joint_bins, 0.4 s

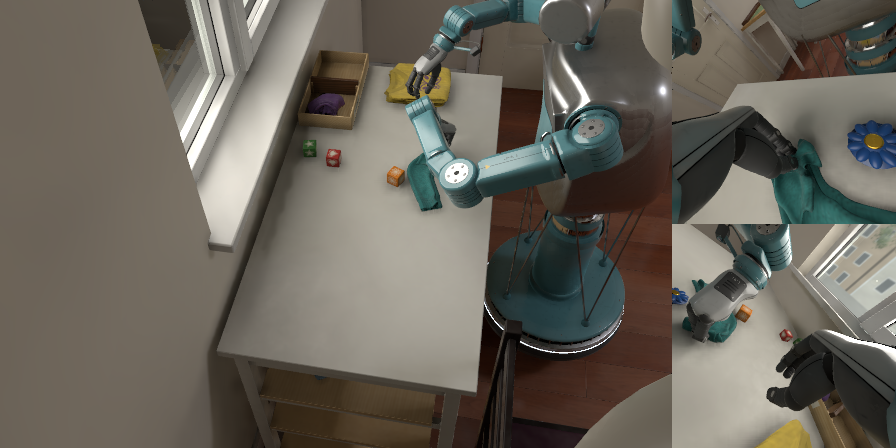R joints 29 61 -21 130 62 -59 8, 465 -224 113, 14 11 -98, 76 63 18, 26, tips 15 26 124, 21 67 125, 4 68 126. L joints 77 8 -83 84 90 -72 -57, 407 -66 19, 7 9 -99, 61 79 11, 0, tips 15 -36 125, 23 -49 125, 4 -50 126. Torso joints 221. Base. Camera 496 1370 1423, 10 -63 -77, -99 -9 -6

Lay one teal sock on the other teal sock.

127 128 128 128 128 128 128 70 128 128 128 128 128 128 128 128 128 118 149 161 125 170 121 96 0 130 118 121 127 135 123 128 131 127 128 128 128 128
